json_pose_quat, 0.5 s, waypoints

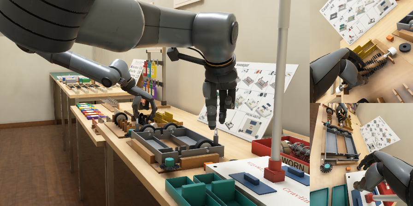R 466 -220 973, 0 -1 -100, 65 76 -1, 50, tips 17 13 123, 27 80 125, 6 80 124, -13 41 66. L 485 357 864, -1 0 -100, -100 1 1, 37, tips 17 -20 123, 26 -74 125, 6 -74 124, -13 -40 64. Base. Camera 84 -846 1130, 34 92 -16, 94 -35 0
{"right": {"position": [0.466, -0.220, 0.973], "rotation": [0.002, 0.349, 0.937, -0.004], "gripper": 0.050, "thumb": [0.017, 0.013, 0.123], "index": [0.027, 0.080, 0.125], "middle": [0.006, 0.080, 0.124], "ring": [-0.013, 0.041, 0.066]}, "left": {"position": [0.485, 0.357, 0.864], "rotation": [0.003, 0.704, -0.710, -0.001], "gripper": 0.037, "thumb": [0.017, -0.020, 0.123], "index": [0.026, -0.074, 0.125], "middle": [0.006, -0.074, 0.124], "ring": [-0.013, -0.040, 0.064]}, "base": [0.000, 0.000, 0.000]}

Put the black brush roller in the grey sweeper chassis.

{"right": {"position": [0.466, -0.221, 0.972], "rotation": [0.001, 0.352, 0.936, -0.004], "gripper": 0.051, "index": [0.026, 0.080, 0.125], "middle": [0.006, 0.081, 0.124], "ring": [-0.013, 0.041, 0.067]}, "left": {"position": [0.485, 0.357, 0.889], "gripper": 0.021, "thumb": [0.018, -0.035, 0.121], "index": [0.025, -0.065, 0.123], "middle": [0.006, -0.066, 0.122], "ring": [-0.013, -0.040, 0.059]}}
